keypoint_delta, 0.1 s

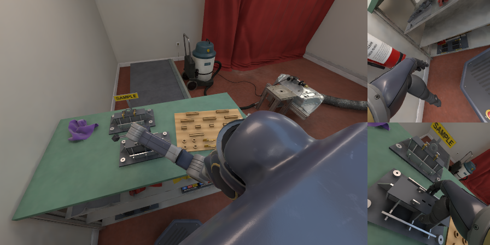R -237 653 450, 2 100 0, -26 0 97, 69, tips 15 4 124, 24 88 125, 7 88 126, -10 41 62, -21 39 57. L -235 989 -227, 0 100 0, 70 0 -71, 96, tips 15 12 123, 21 -106 124, 4 -106 125, -13 -107 122, -28 -104 102. Base. Head -45 48. Camera 1605, 0 74 67, 100 0 0

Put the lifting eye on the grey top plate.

R513471505499499503501499495t500501500i500500500m500500500r500500501l501500502 L500500500
